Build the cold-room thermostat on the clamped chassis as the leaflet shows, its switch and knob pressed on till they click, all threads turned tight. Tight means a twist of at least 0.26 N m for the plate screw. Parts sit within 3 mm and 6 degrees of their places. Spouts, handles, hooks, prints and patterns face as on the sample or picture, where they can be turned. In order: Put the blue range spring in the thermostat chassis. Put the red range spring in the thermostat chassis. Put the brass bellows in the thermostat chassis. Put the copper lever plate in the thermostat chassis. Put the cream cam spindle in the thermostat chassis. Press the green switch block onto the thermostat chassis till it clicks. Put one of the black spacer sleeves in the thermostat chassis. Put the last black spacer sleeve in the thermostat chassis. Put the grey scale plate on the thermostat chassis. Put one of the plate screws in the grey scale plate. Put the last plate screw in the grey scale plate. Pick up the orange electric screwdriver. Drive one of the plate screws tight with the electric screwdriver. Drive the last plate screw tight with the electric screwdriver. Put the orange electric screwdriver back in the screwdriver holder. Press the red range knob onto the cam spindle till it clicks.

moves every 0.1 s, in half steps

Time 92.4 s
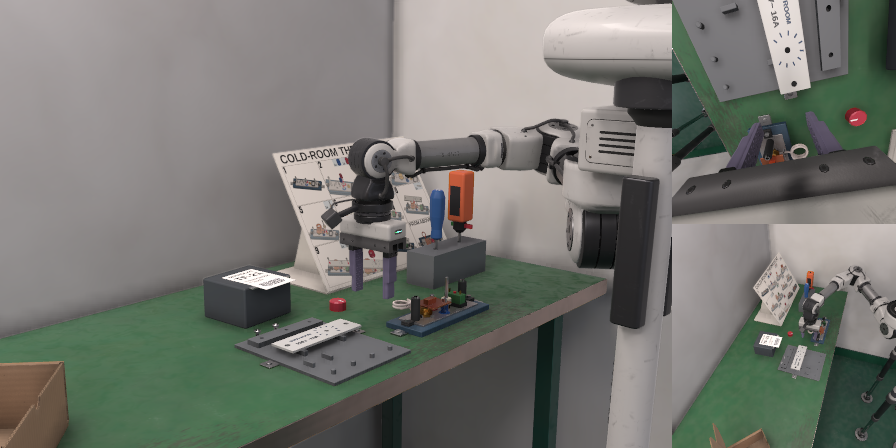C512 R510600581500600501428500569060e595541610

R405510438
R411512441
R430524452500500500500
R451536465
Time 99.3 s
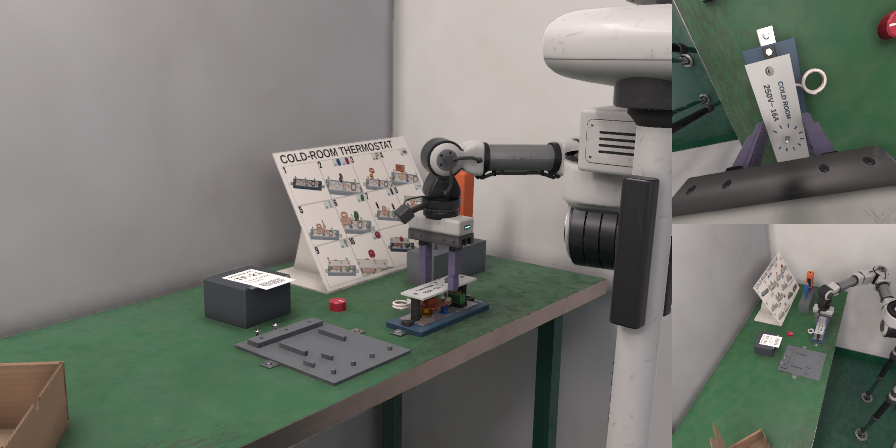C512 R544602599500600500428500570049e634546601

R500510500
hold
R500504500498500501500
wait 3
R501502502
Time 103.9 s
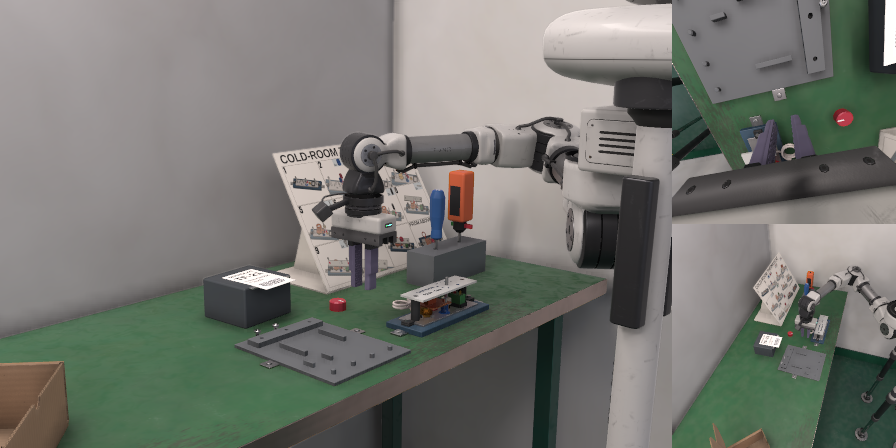C512 R506598585500600500428500570021e596540610

R393510461
R394510462
R396510461e391514483
R396512461
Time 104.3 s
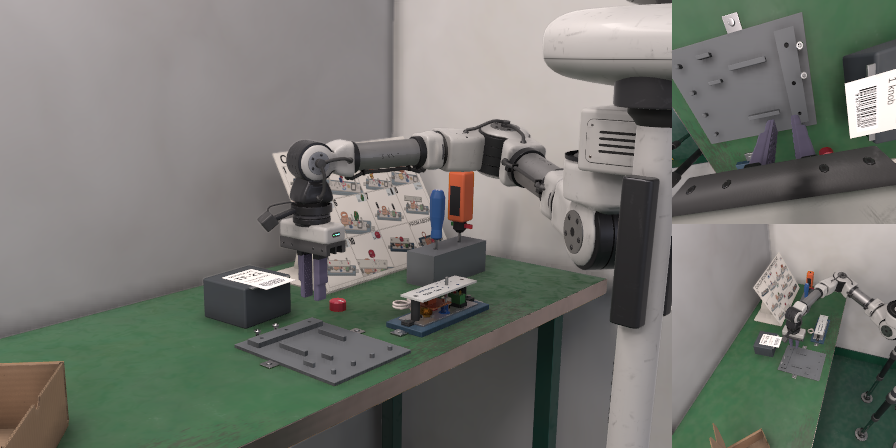C512 R484600577500600500428500570021e572541608

R396512461
R401512465
R422520471
R444530479
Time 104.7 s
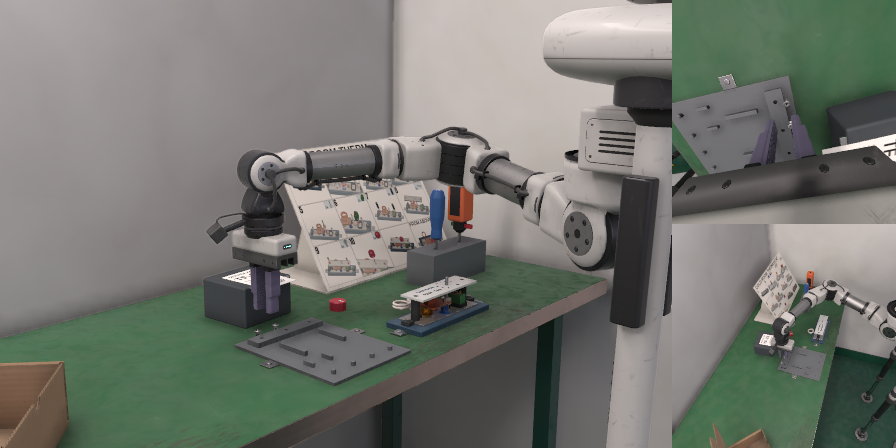C512 R465603570500600500428500570021e552543601

R468532490
R486526496498500501500
R500514500
R501506502
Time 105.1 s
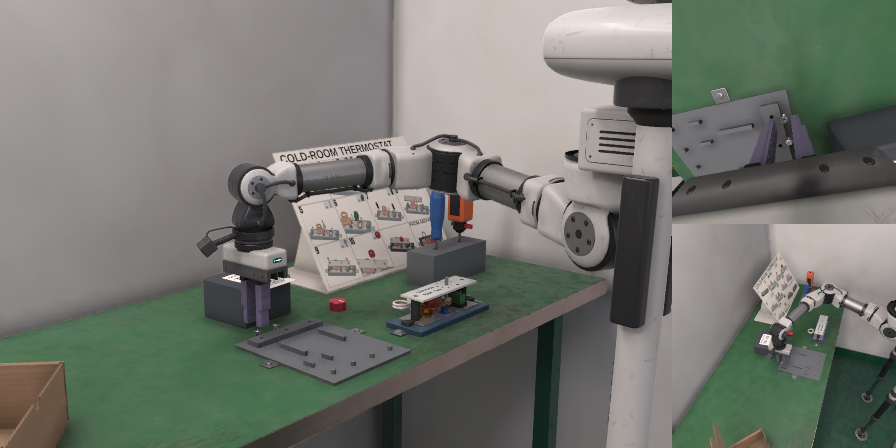C512 R463607569500600500428500570021e548546600

hold
R500500500
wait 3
R502508499
R502516499502500499500
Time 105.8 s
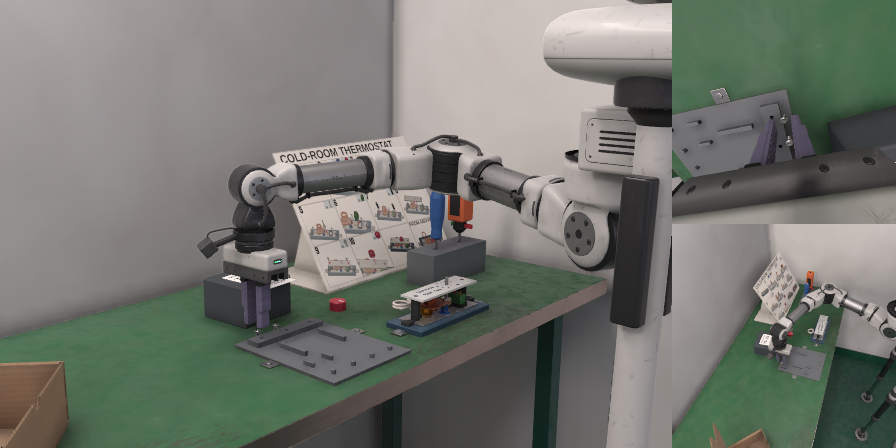C512 R463608569500600500428500570021e548546600

R502522499
R499518498
R500512500
R500504500
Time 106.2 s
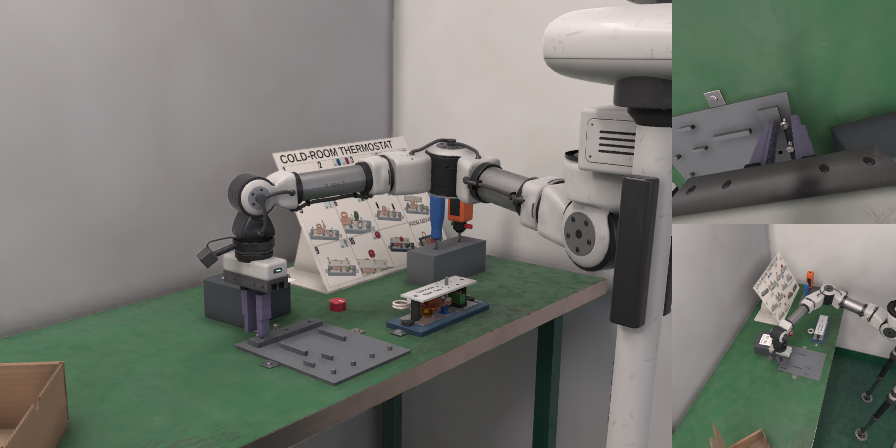C512 R463612569500600500428500570021e548548600

hold
R500498500500500500479
hold
R500500500
hold
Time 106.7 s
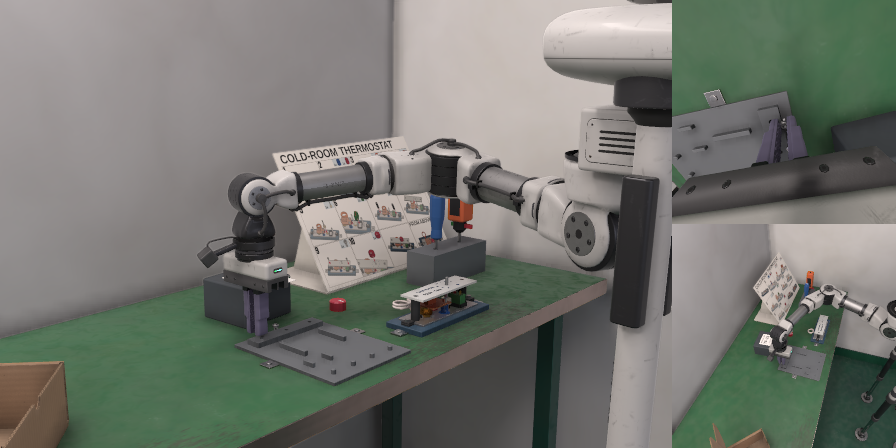C512 R463611569500600500428500570010e548548600

hold
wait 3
R500488500
R500474500
R504456502
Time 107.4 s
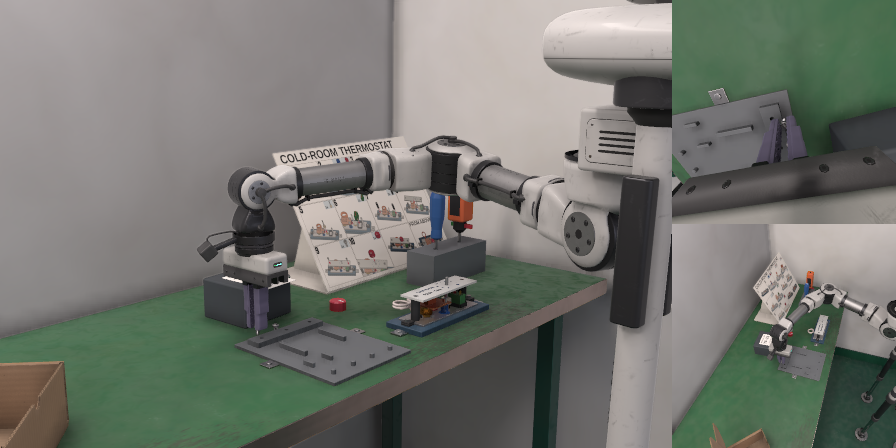C512 R463608569500600500428500570010e548547600

R514448504
R540456511
R565472516
R589482523
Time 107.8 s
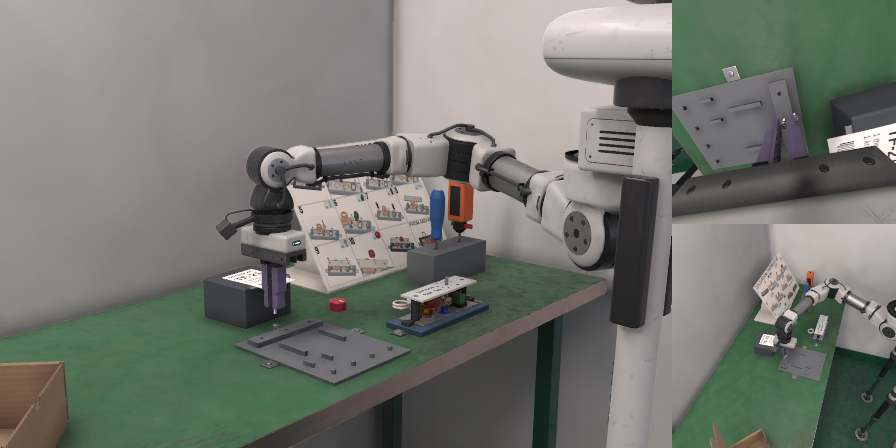C512 R473600571500600501428500570010e555542603

R601482526
R608482528
R608484528
R607484529
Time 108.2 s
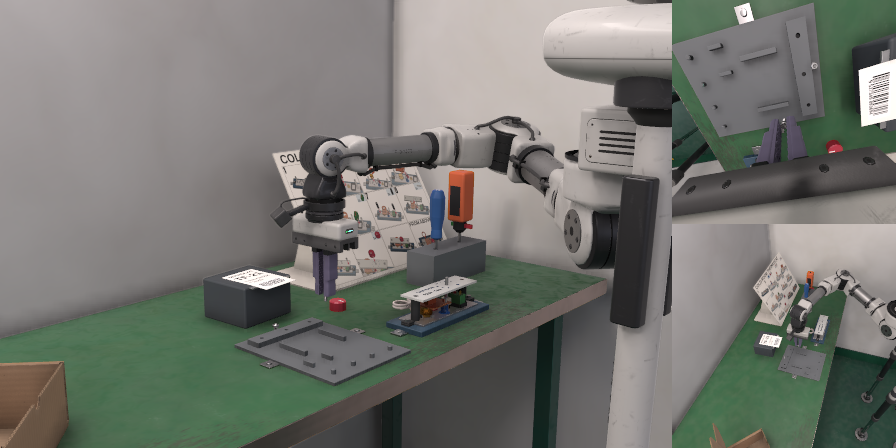C512 R494597577500600500428500570010e577539609

R608482528
R608482528500500500500
R607482526
R602484527
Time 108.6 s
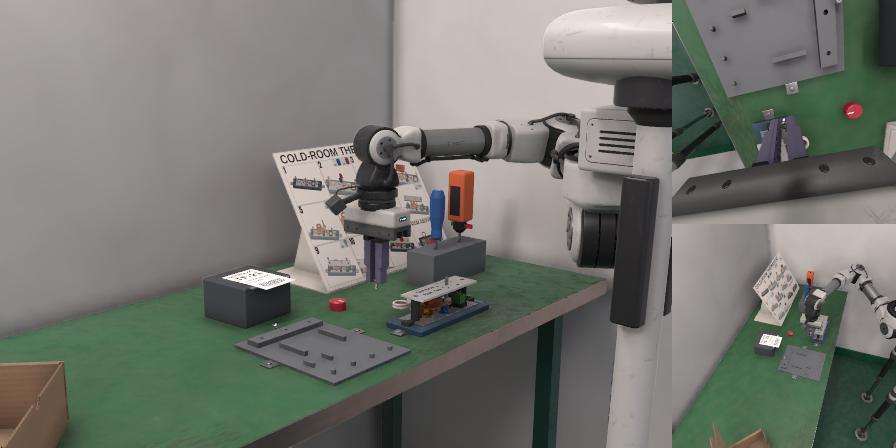C512 R516593582499600500428499570010e600538609

R596488525
R576502520
R554516513
R529524507
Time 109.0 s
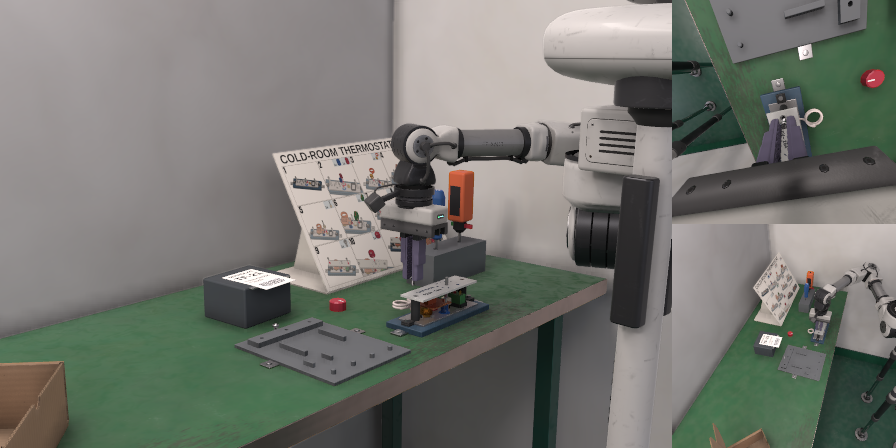C512 R531594586500600500428500570010e618540606

R511524504
R501514502
hold
hold
R500500500
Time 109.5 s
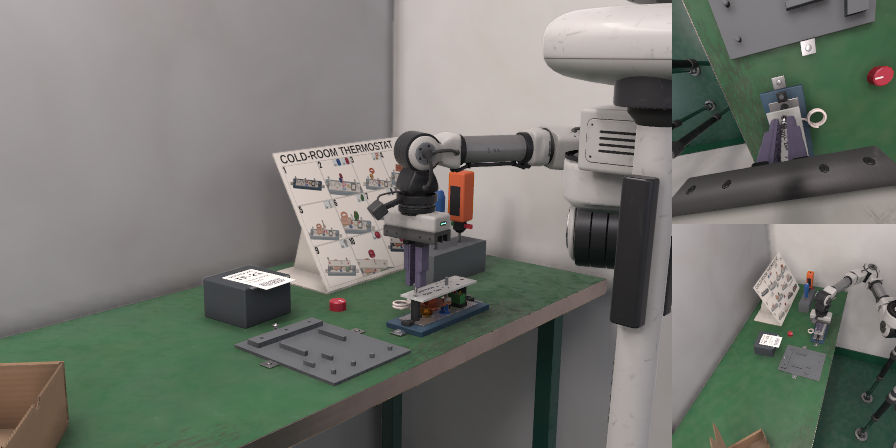C512 R531597586500600500428500570010e620541606

hold
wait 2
R500506500
R500512500
R499514498
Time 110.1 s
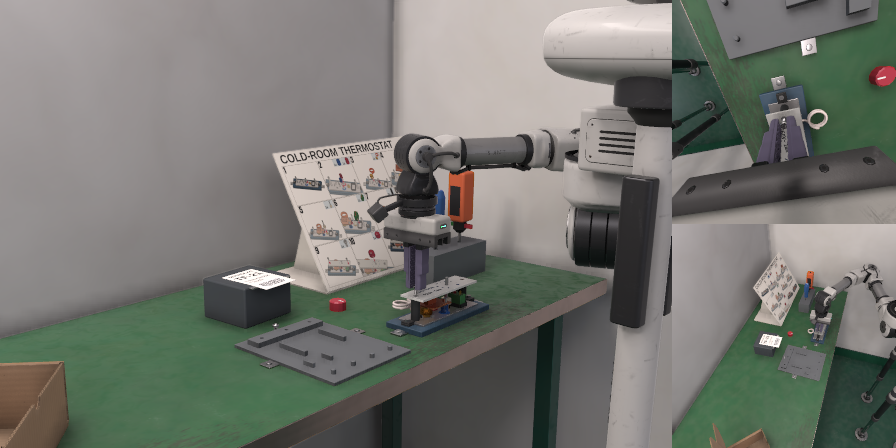C512 R531598586500600500428500570010e620542606

R498512501
R500506500
hold
R500500500
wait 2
R500502500
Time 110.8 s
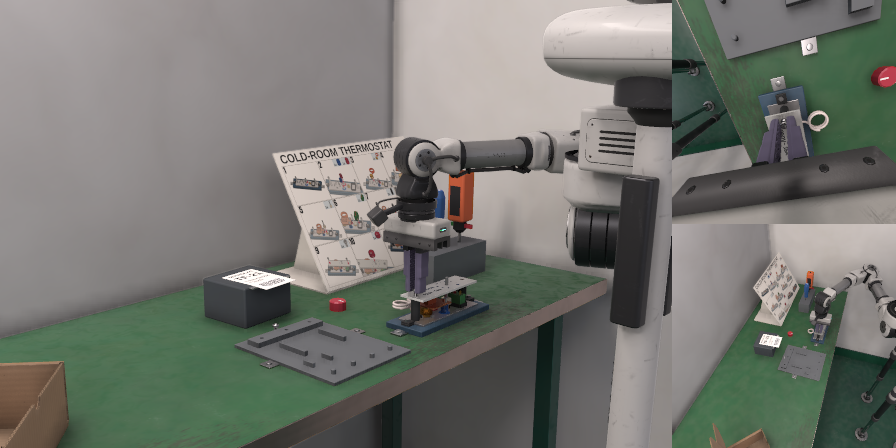C512 R531600586500600500428500570010e620542606

R500506500
R500508500
R500506500
R500504500
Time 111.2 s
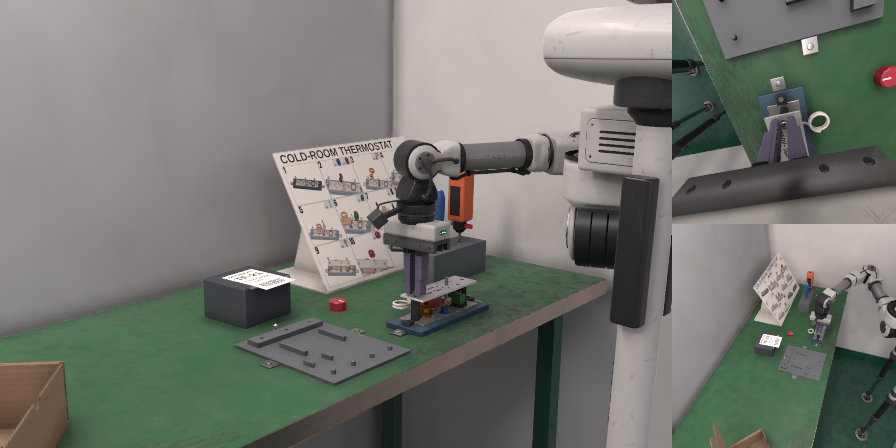C512 R531601586500600500428500570010e620543607

hold
hold
R499502498501500502510
hold
hold
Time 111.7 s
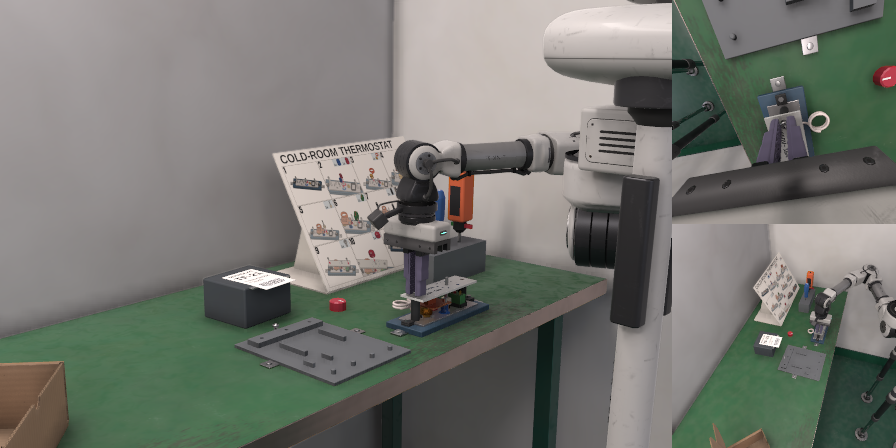C512 R531601586500600500428500570010e620543607

hold
hold
hold
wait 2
R500488500500506500500e500500500
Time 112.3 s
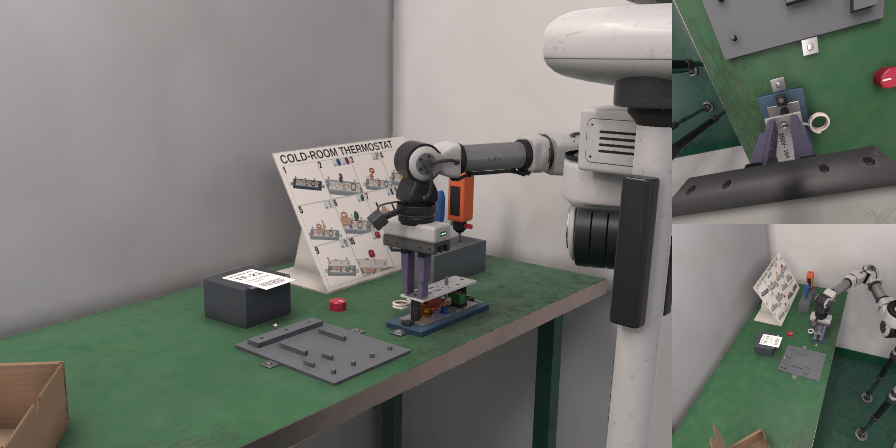C512 R531601586500600501428500570020e620543607

R498474501500510500500
R492464499500516500500
R479466496499522498500
R452480492499530498500
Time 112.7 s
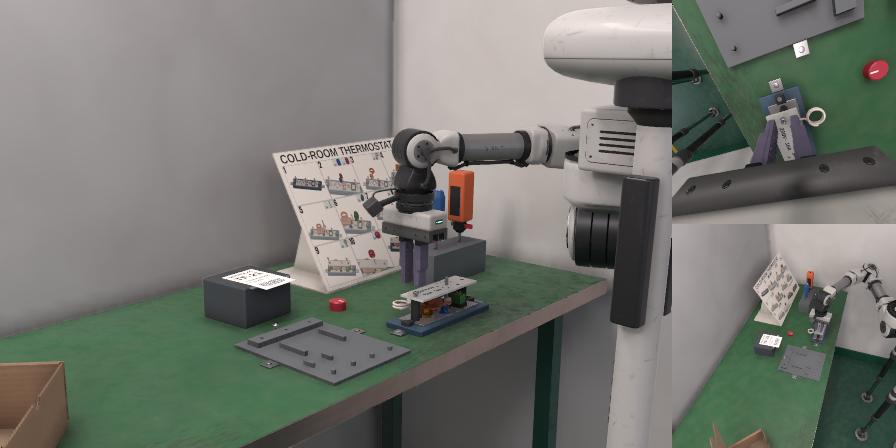C512 R529595586500600500436500577020e618540607

R426500488500536500500
R406512484500544500500
R396516484500548500500
R392516482500550500500
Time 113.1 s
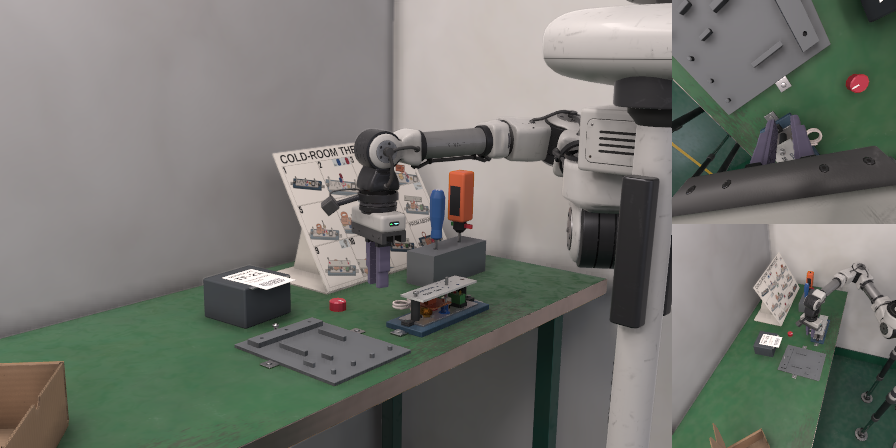C512 R512596583500600500462500592020e599536609

R391516481500550500500
R391516481500550500500
R392516482500550500500
R394516484502550499500
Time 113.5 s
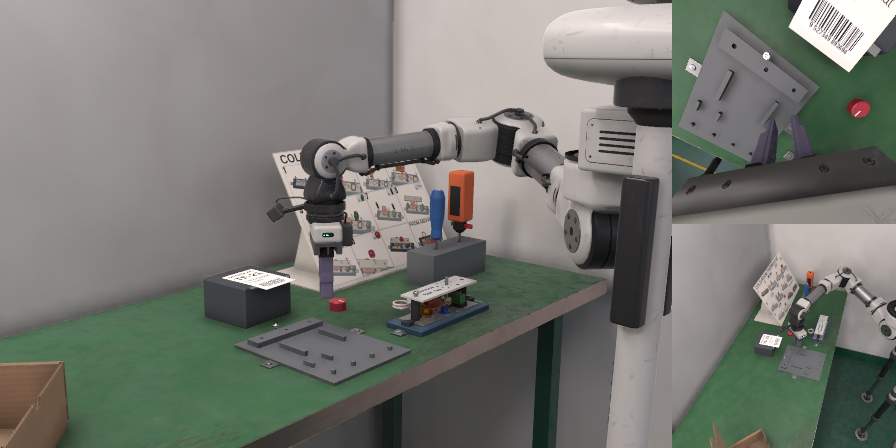C512 R489599579501600500496500600020e575535608

R398518483502546499500e400514476
R416524486500536500500
R440532490501526502500
R468530495501514502500
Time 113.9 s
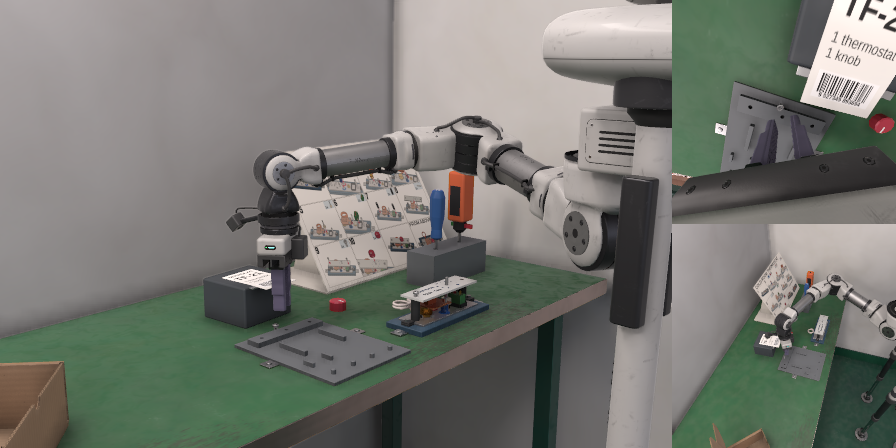C512 R472604576501600500523500597020e558538603

R487526497
R497516500
hold
hold
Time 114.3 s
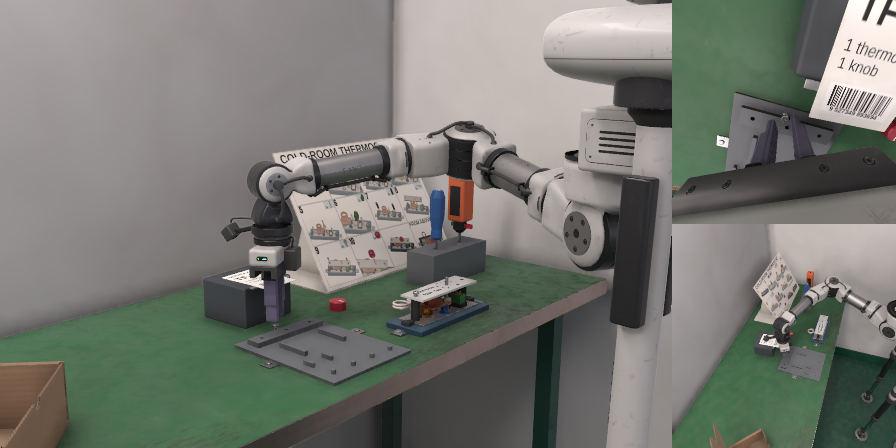C512 R470607576501600500525500597020e556540603

hold
R501500502
hold
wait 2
R498508501
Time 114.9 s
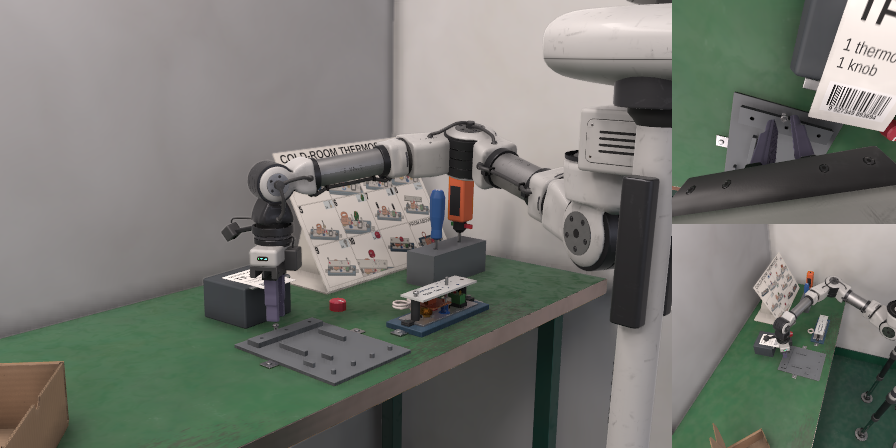C512 R470607576500600500525500597020e556540603

R498516504
R500522503
R500520500
hold
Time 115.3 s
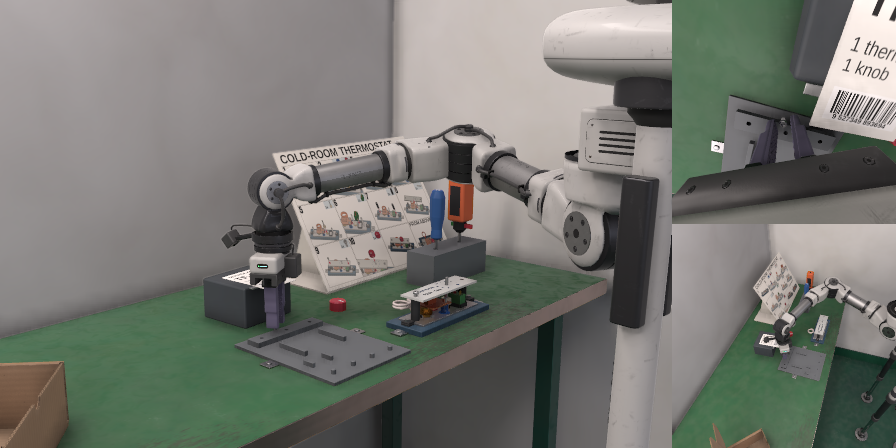C512 R470611577500600500525500597020e556542603

hold
R500500500
R500500500498500501480
hold
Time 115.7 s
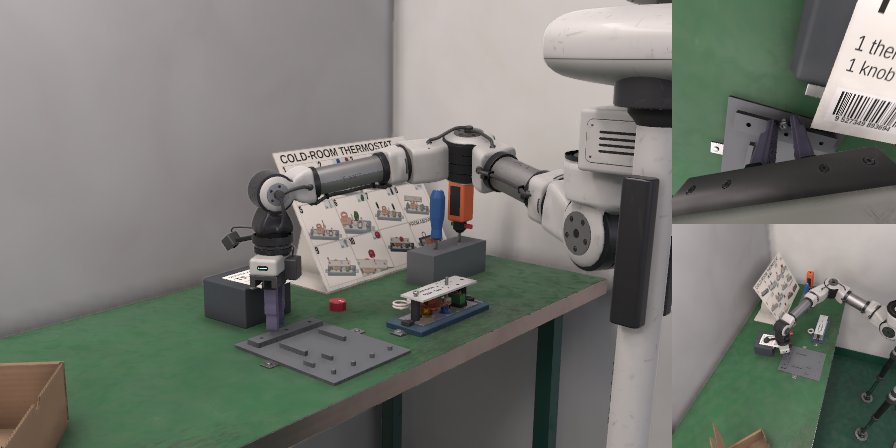C512 R470612577500600500525500597020e556542603

hold
hold
hold
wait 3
R500488500
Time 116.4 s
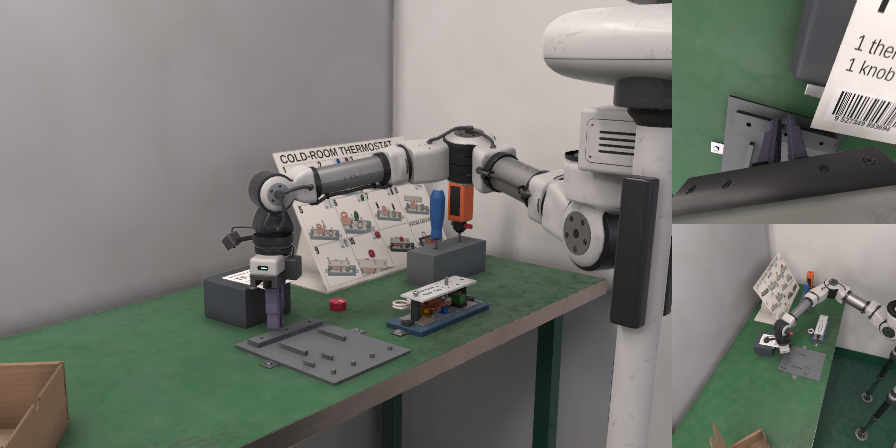C512 R470611577500600500525500597010e556543603

R501474502500498500500
R505456503500492500500
R514450507500484500500
R535460515500478500500
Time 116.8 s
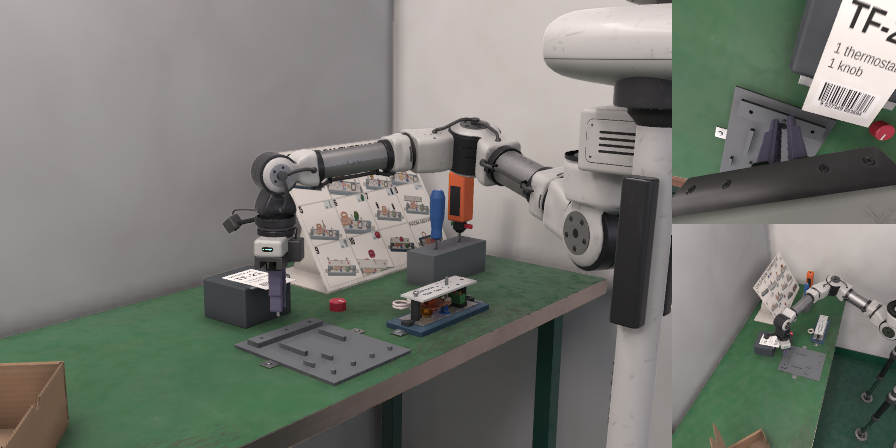C512 R472603577500600500517500598010e558539603

R561476525500476500500
R583484535500472500500
R594486539500468500500
R601486541500466500500
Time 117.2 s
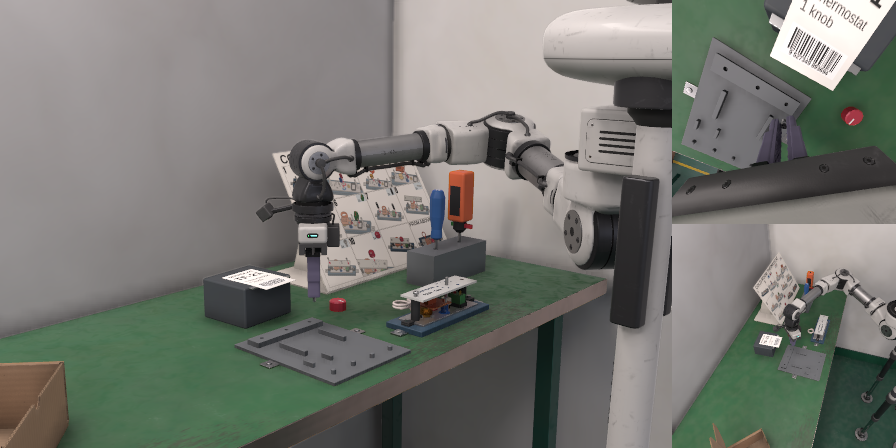C512 R489600585500600500497500600010e574537608

R603486540500466500500
R602486543500466500500
R601488541500466500500
R601488541500466500500
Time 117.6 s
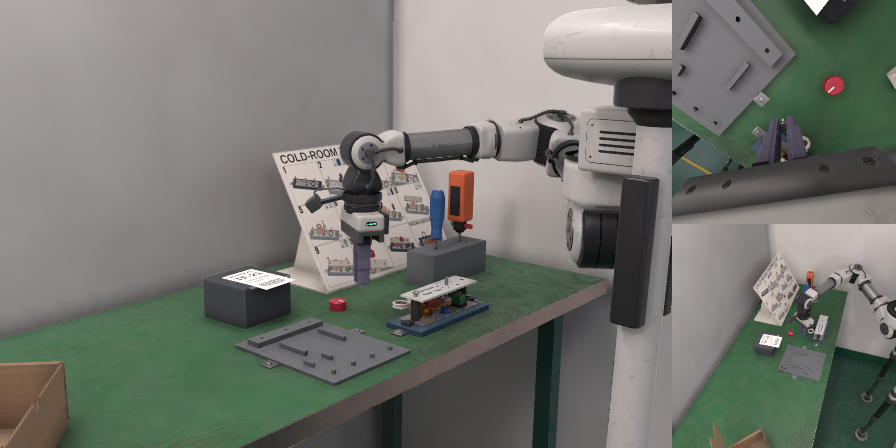C512 R510597593499600500473500596010e597536609

R601488541500466500500
R601486541499466498500
R603486540499466498500
R601488541500466500500
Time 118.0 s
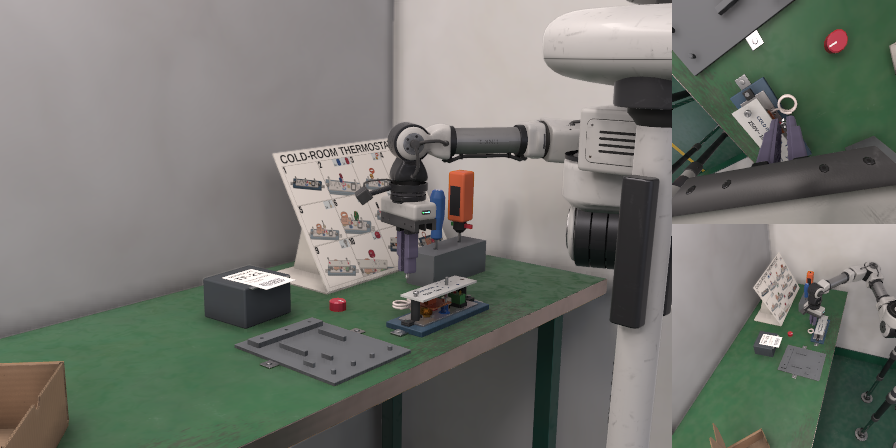C512 R531594601500600500450500587010e620538606

R601488541502466499500
R598488541502466499500
R590490537500470500500
R571504530500478500500
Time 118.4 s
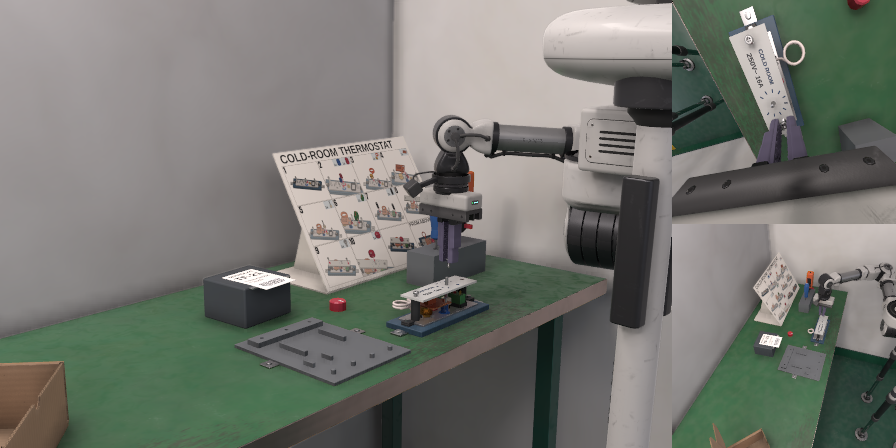C512 R551592610500600500432500574010e639542597

R551518521500484500500
R527526511
R511524504
R503514500
